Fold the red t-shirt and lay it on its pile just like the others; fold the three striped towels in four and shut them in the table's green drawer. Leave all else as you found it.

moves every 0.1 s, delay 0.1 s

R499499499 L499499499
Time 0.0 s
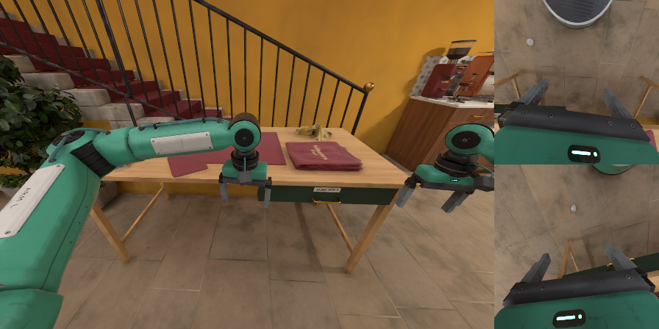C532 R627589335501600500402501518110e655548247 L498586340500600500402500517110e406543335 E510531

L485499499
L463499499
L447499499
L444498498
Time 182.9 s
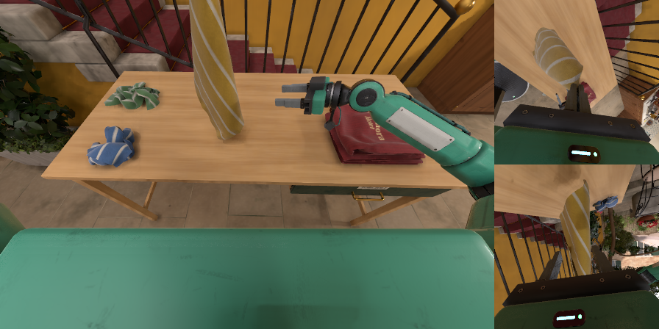C558 R522576360410525537462500407061e643582284 L473507383534588533563453561003e393493304 E500557

hold
hold
hold
R503500501498500497497 L498504515503499501500
R507500502497501493494 L497508533505499502500
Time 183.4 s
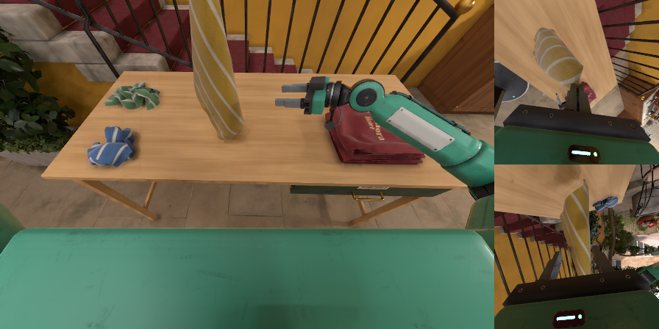C558 R522576361411526536462500407061e643582284 L473507384534588534563452561003e393493304 E500557

R508501503496501492500 L497511540506499503500e518506516
R508501502495501492500 L498511539506498503500e518505514
R508500501496501491500 L497510538507498502500e518508515
R508499500496501491495 L497510538507499502500e519510516
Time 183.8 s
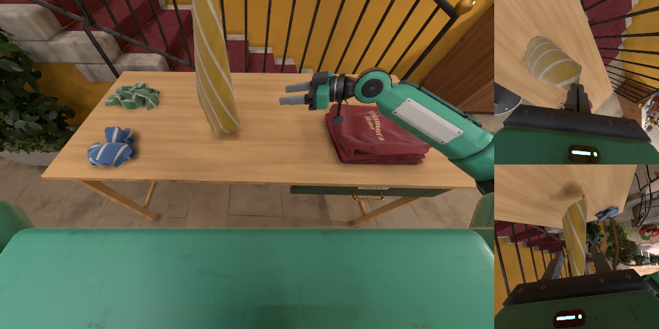C558 R526577362415539536461499408055e644578285 L472512402529586541564450559003e399495309 E500557

R508500501496501492500 L497510538506498502500e522511517
R508500502496501492497 L496511535506498502500e519511516
R508501502496501492500 L496517514504499502500e502509507
R507500502497501493496 L495522491501500501500e484506498
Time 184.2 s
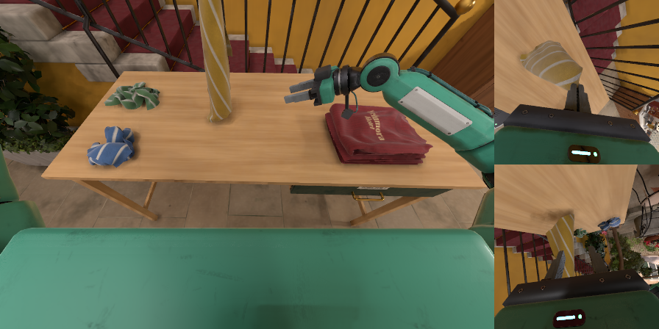C558 R530577363421551534459498409047e644573287 L471517417526584548564448556003e407499315 E500557

R505500501497501493500 L494524479499500500500
R505500501497501493497 L494524478
R507501503496500494500 L495526479498501500500
R507501503496500494500 L495527480498501500500e481507495
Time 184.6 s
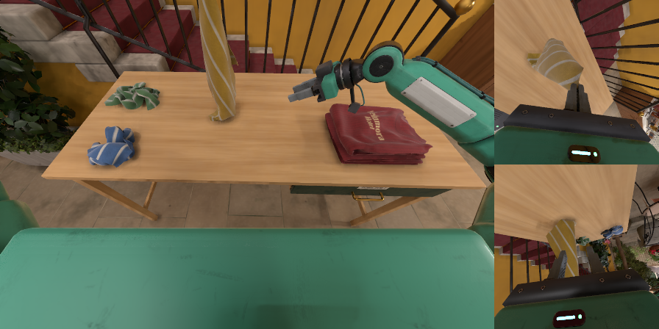C558 R534578365428561533457498410040e643570290 L469529410525584548565448556003e398501313 E500557

R505502503497501493500 L495527476497500500500e481505492
R503502502497501493500 L495527471497500500500e481506492
R502502501497501493500 L495527469497501500500e481507493
R502502502497501493497 L495528469496501500500e482508493
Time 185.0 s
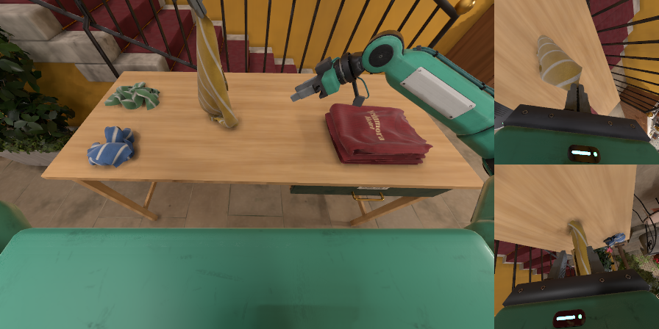C558 R536579366434569530456497410040e642568293 L467541399525586545565451558003e389504309 E500557

R502502502497501493500 L496529469496501500500e484508493
R503502502497501494500 L496528470496501500500e485508493
R503502502497501494500 L496527470496500500500
R503502502496500493500 L496528470497500500500
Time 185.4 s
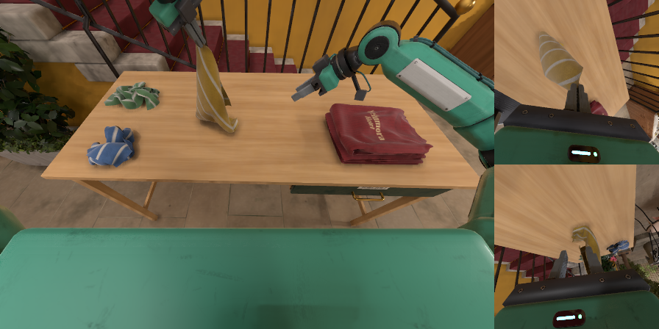C558 R537580368442577528455497411037e639565296 L466554386526588540565454560003e380506305 E500557

R502502502496500493500 L496529470497501500500
R502503502497501493500 L495528470496501500500e488508495
R503503502497501493500 L495528469496501501500e489506494
R504502502497501493497 L496528469497501500500e490508495
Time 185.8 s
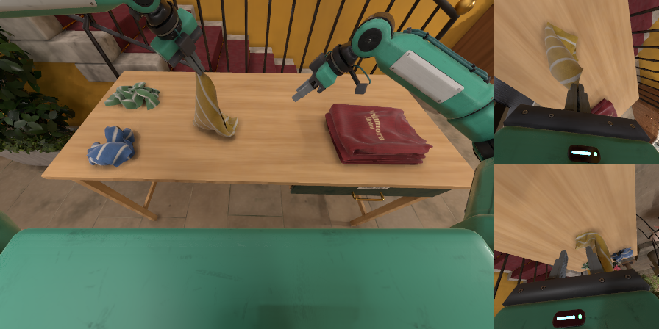C558 R539582369452584523453497412037e636563301 L464569372526590534566457562003e372511301 E500557

R504502502497501494497 L497528470497500500500
R502502502497501494500 L496528470496500500500
R501503501497501493500 L495529469495501500500
R500503501497501493500 L495529468494501501500
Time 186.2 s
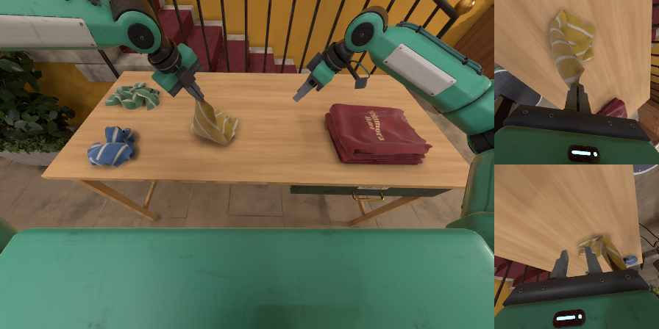C558 R540584370459589520452498412034e634561304 L462580361526592530566460564003e368514299 E500557

R500503501497501493500 L495528467494501501500e493508497
R500504501497501493500 L495528467494501500500e493508496
R500504501496501494500 L495528467494501500500
R500504501496501494500 L495529467494501500500
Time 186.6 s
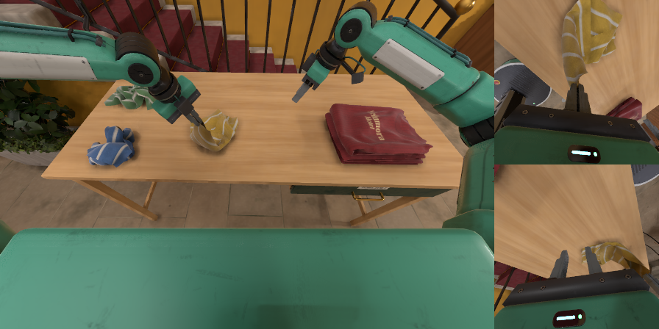C558 R540585371469594516450498413034e630559308 L460593347526594522567466566003e364518297 E500557

R500503501497500493500e489493510 L495529467494501500500
R500503501497500493500 L495528468494501500500
R500503501497501493500 L495528467494501500500
R500504501497501494500 L495526469494501501500
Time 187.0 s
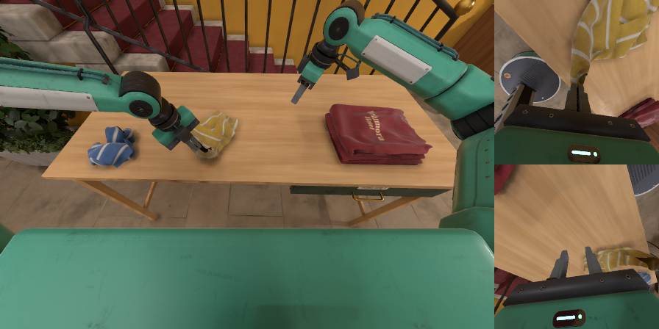C558 R540588372478597511450499414034e626557312 L458606333526596513568472568003e361524296 E500557

L497516481496500501500e498505501
L499505493e501500501
Le501499501
L501498499
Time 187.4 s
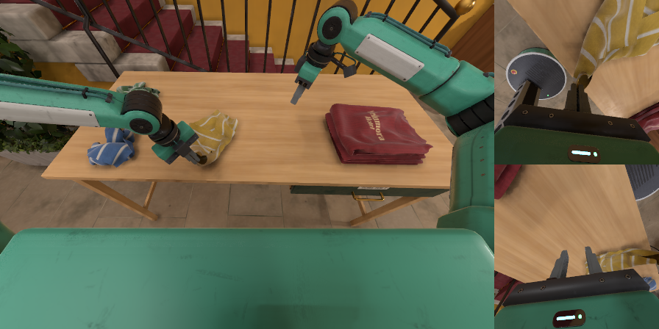C558 R540588373482598509449499414034e623556314 L457612326526596509568475569003e359527295 E500557

R500499499500500499500
hold
L500500500
L501500500
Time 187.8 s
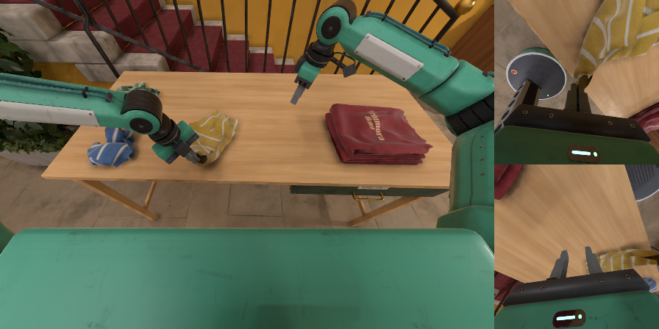C558 R540588373483598509449499414034e623556314 L457612326526596509568475569003e360527295 E500557

hold
hold
hold
R483505506501496500500
R465510513502492500500
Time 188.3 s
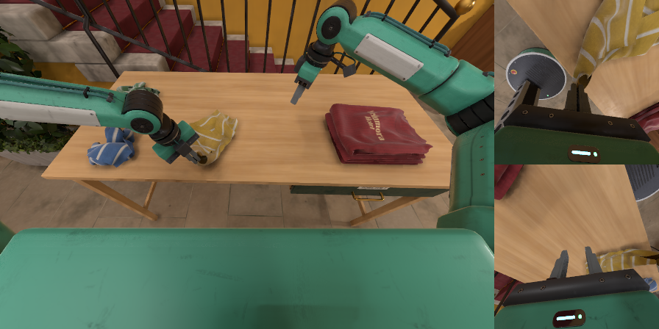C558 R539588373483598509449499414034e621556316 L457612327526596509568475569003e360527296 E500557

R457513516502490499500e465501523
R459513515502490499500
R459511514502490499500
R460511514502490499500
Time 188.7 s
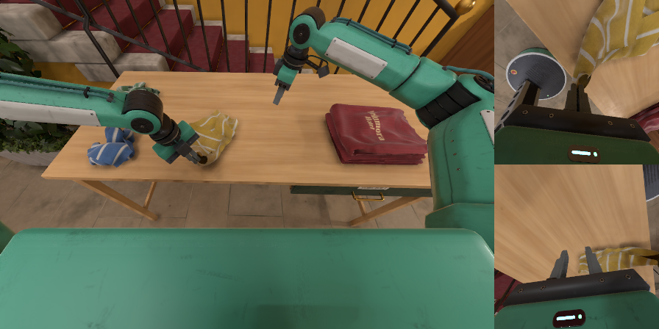C558 R524594380483598509461502408034e610557323 L457612327526596509568476569003e360527296 E500557

R460512515502491499500
R460513515502491500500
R460512515503490500500
R460511515503490499500e457500511
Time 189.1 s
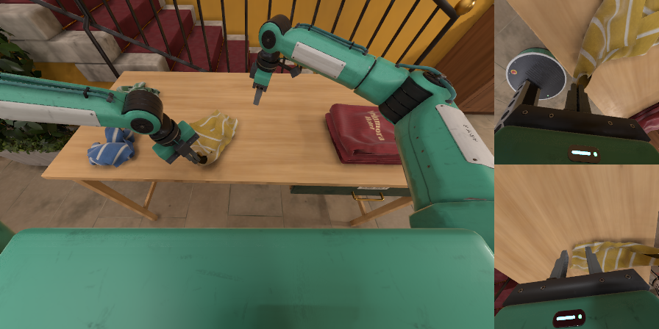C558 R506599387483598508475504403034e592559331 L457612327526596509568475569003e360527296 E500557

R460511515503490499500
R460511515503490500500
R460512515502491500500
R460512515502491499500
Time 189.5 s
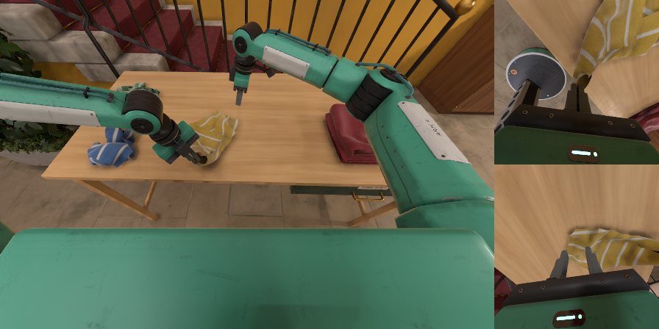C558 R488605394483598509491507401034e573560335 L457612327526596509568475569003e360527296 E500557

R461511515503490499500
R464510514503491500500
R478506508502495500500
hold
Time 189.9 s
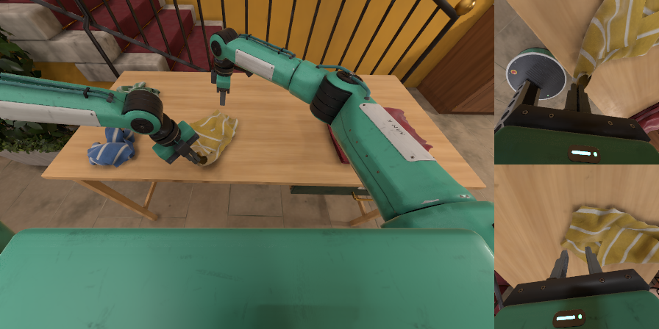C558 R469611401483598508506509401034e548561334 L458612326526596509568475569003e361527296 E500557

hold
hold
hold
hold
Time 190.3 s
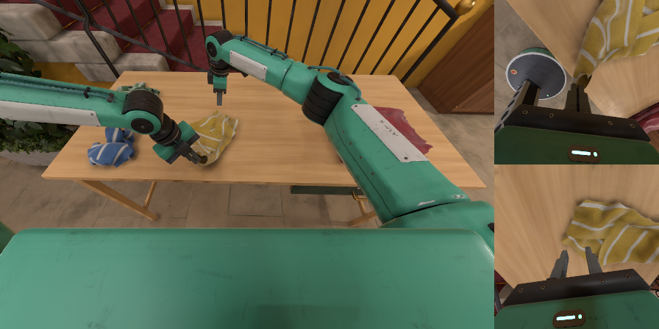C558 R468611401483598509506510401034e548561334 L458612326526596509568475569003e360527296 E500557

hold
hold
hold
R501511501498501500500
